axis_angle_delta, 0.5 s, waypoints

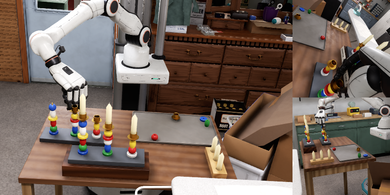R 641 -315 169, 0 2 -100, 51 86 2, 1, tips 7 50 176, 35 81 178, 10 63 99, -14 59 88, -31 58 79. Camera 1935 -219 874, -88 14 -45, 12 99 8

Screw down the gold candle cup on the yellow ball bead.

position: 0.0 0.0 0.0; gripper: 0.0; thumb: 1.7 0.7 -0.3; index: -1.0 -0.6 -0.3; middle: 0.0 0.0 0.0; ring: 0.0 0.0 0.0; little: 0.1 0.0 0.0
